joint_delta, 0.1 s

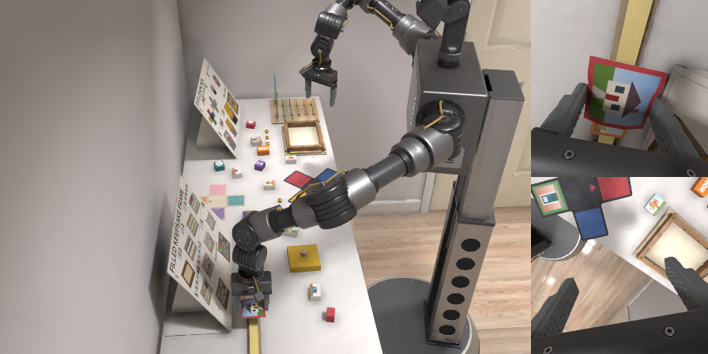R joints 120 38 -116 126 -71 15 113, 440 -260 312, 0 0 -100, 88 -48 0, 95. L joints 84 49 -121 63 -56 12 31, 542 537 65, 0 0 -100, 98 22 0, 67. Torso joints 829. Base. Camera 287 1554 1321, 16 -78 -60, -98 -18 -2

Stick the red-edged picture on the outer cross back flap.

R499500499497500500497500 L536500526598453454553499 B500500500
